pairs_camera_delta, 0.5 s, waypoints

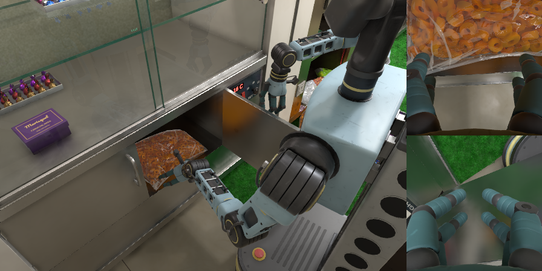R 256 -102 1127, -6 75 66, 34 64 -69, 20, tips 18 -18 131, 19 18 131, -19 18 131, -19 -18 131. L -110 153 1215, -42 17 89, 77 -46 45, 112, tips 19 66 131, 19 -66 131, -19 -66 131, -19 66 131. Camera 1275, -3 -73 -68

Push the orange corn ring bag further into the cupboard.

R: position x=+0 y=+0 z=+0 grip=-1 thumb thumb_x=+0 thumb_y=+0 thumb_z=+0 index index_x=+0 index_y=+0 index_z=+0 middle middle_x=+0 middle_y=+1 middle_z=+0 ring ring_x=+0 ring_y=+0 ring_z=+1 | L: position x=-44 y=-30 z=+35 rotation rx=+0.1 ry=+0.1 rz=+0.0 thumb thumb_x=+0 thumb_y=-1 thumb_z=+0 index index_x=+0 index_y=+0 index_z=+0 middle middle_x=+0 middle_y=+0 middle_z=+0
